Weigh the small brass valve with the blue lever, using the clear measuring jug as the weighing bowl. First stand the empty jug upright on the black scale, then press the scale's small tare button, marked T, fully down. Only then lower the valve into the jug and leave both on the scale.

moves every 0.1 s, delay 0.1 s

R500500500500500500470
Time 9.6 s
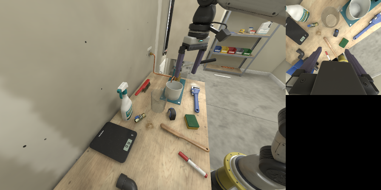C541 R548553345500600500594500535080e596512295

R500505504500501500500
R499513510501503501500
R498523518502506502500
R497531525502508502500
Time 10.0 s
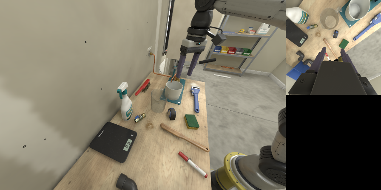C541 R547557348499600501595501532050e596512295

R497537528502509502500
R497540529503509503500
R497541529503509503500
R497542527503509502500
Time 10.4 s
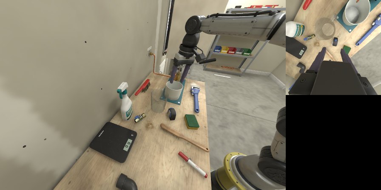C541 R546574361496600505598503518050e595514300

R497542523503509502500
R496541518503508503500
R497533512502506502500
R498522506501504501500
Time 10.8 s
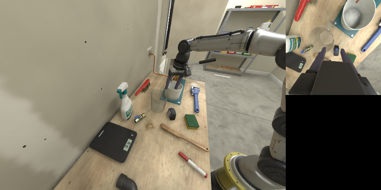C541 R544592370493599509600506506050e592517306

R499512502501502501500
R500505501
hold
hold
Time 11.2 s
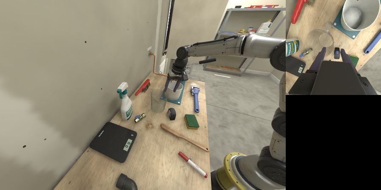C541 R544597371492599510600507503050e591518308

R500501500
R499508501
R498517502
R498524503
R498527504500500500476
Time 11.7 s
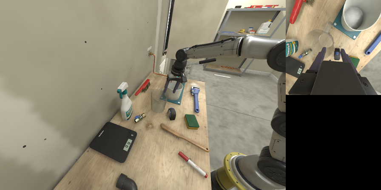C541 R544601372493599510600507503050e590519309

R499523504
R499516503
R499508501
R500503500
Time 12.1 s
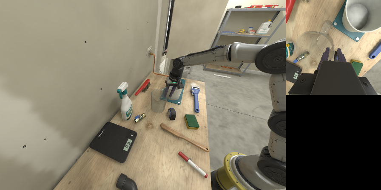C541 R543610373493599510600507503026e588522312

hold
R500500500500500500474
hold
hold
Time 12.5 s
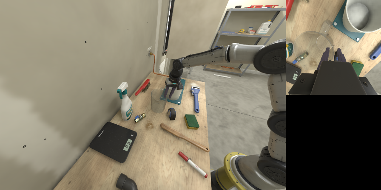C541 R543611373493599510600507503021e588522313

hold
hold
hold
R500490500
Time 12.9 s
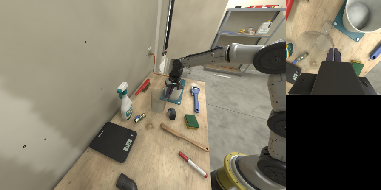C541 R543611373493599510600507503004e588522313

R500478500
R498465499500499500500
R496457495500498500500
R490458485501495501500
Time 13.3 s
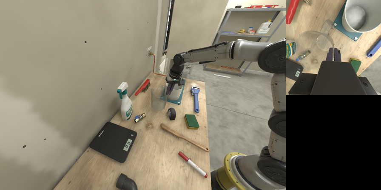C541 R543603373493599510600507504004e589520311

R483465475501493501500
R477478466500491500500
R473490461499489500500
R472498458499489500500
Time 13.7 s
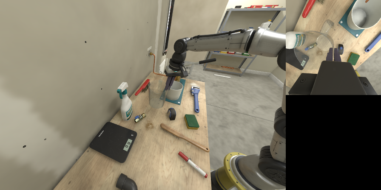C541 R536588363492599510599507514004e590516303

R472502458500490501500
R472502458500490501500
R472502458499490500500
R472502459499490501500
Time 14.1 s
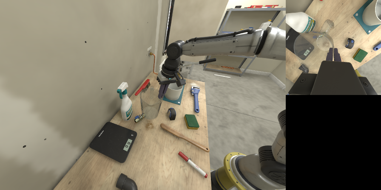C541 R523588344491599508595507530004e587515295

R472502459500490501500
R472502458500490500500
R471502459499490500500
R469503461499490501500
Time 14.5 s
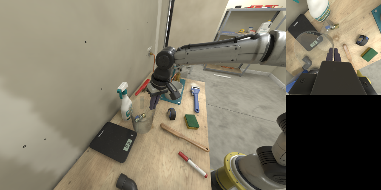C541 R511589325490599507589506544004e582516290

R465504466500490501500
R459507478500491501500
R455509491499494501500
R456511507499497500500
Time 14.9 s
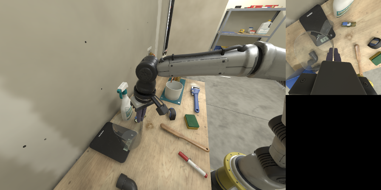C541 R495591311489599505582507557004e571520287

R458511519
R463513523500500501500
R469513522
R481513514
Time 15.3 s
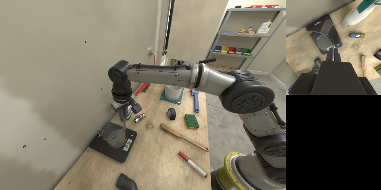C541 R476596317489599504580507559004e553536293

R492511505
R497506501
hold
R500499500
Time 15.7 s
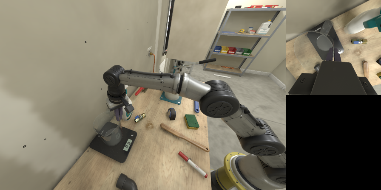C541 R471601321488599504580507559004e548543296

hold
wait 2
R500505500
R500511500
R500513501
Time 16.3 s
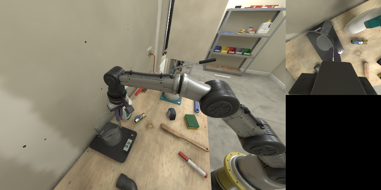C541 R471603321488599504580507559004e548543295

R500511501
R500507500
R500502500
hold
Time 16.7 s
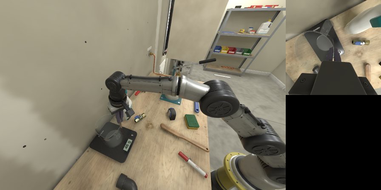C541 R471607321488599504580507559004e548543296

hold
R500501500500500500526
hold
hold
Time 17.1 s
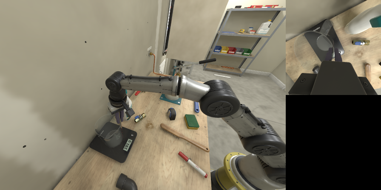C541 R471607321488599504580507559016e548543296

hold
hold
R500500500
hold
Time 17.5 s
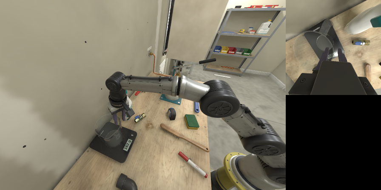C541 R471607321488599504580507559030e548543296

hold
R501489499
R503477499
R508467497500499500500
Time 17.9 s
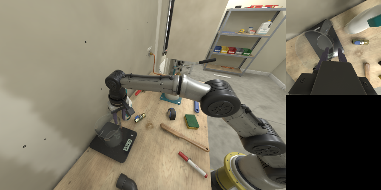C541 R471604321488599504580507559030e548542295

R514465496501497500500
R521480493503492502500
R528503491504488503500
R531515490504486503500
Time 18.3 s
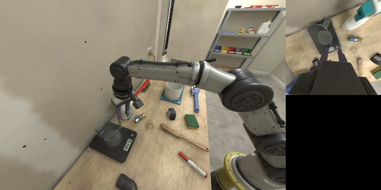C541 R479594318486599506574507566030e555534293

R530521490504484503500
R523528493505483503470
R513534496505484503500
R502539499505484503500
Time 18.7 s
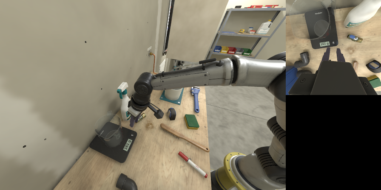C541 R490604315479597509556505583015e569522288

R492542502505483504500
R487542504505485503500
R487538504503490502500
R490531503502494502500
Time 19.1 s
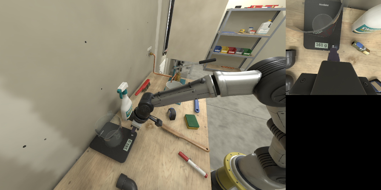C541 R487623316472596510535501594000e566526289

R493523503
R495514502
R498505501
R500501500
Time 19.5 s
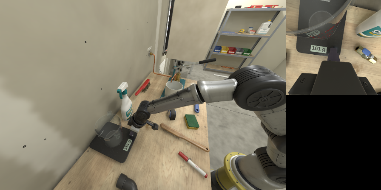C541 R484631317470595510531500595000e560531291

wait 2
R500501500
R500502500
R500504500
R500504500
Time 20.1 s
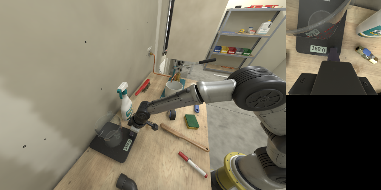C541 R484632317470595510532500595000e560532292

R500504500
R500504500
R500505500
R500505500
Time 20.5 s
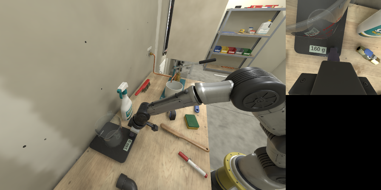C541 R484634317470595510532500595000e559532292

R500506500
R500507500
R500500500
hold
hold
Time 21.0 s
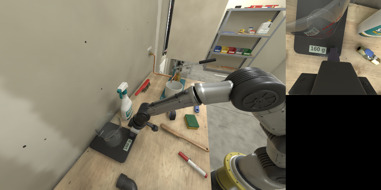C541 R484634317470595510532500595000e559532292

hold
hold
hold
R504490500500497499500
R507479500500493498500
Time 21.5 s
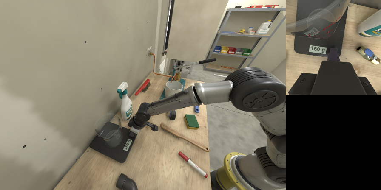C541 R484633317471595510531500595000e559532292

R509474505501488497500
R510476511501485496540
R509482515500483495540
R507488517501483495540
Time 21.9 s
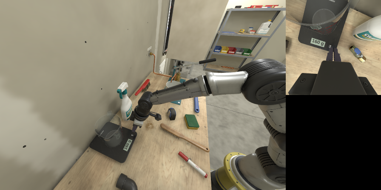C541 R488623320474596505512498599011e564528293

R506493518501483495538
R506494521501483495500
R506495524501483495500
R506496526501482495500
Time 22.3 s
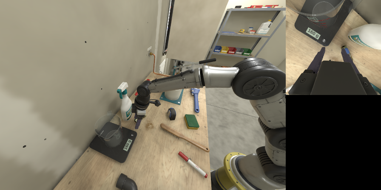C541 R491619329481598500485497599056e564529298

R507497527501482495500
R507498525501483495500
R506500522501483496500
R505503519501483496500
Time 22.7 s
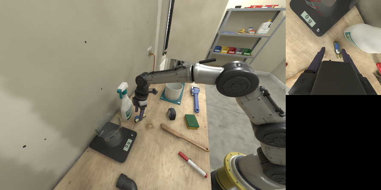C541 R494618340489599497459498591056e562534305

R504507515501484496500
R503510511501485496500
R502511506501489497500
R500510502501493498500
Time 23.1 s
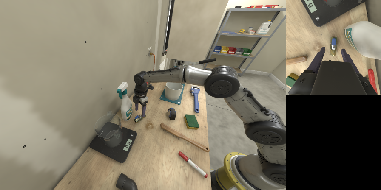C541 R496622346495600496438500579056e558539310

hold
R500502500
R500500500500500500500
hold
R500501500
R500509500
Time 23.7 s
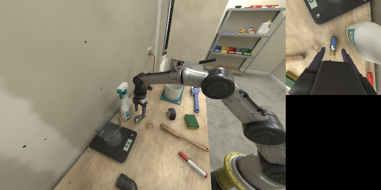C541 R496624346497600497435500576056e557541311

R500517499
R500523499
R500525499
R499521499
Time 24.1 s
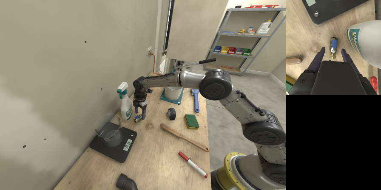C541 R496630346497600497435500576056e556543311

R499515500
R500509500
hold
hold
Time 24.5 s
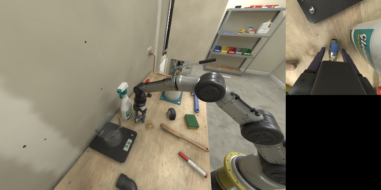C541 R496637346497600497435500576056e554546312

R500500500500500500460
R500500500500500500460
R500500500500500500460
R500500500500500500464
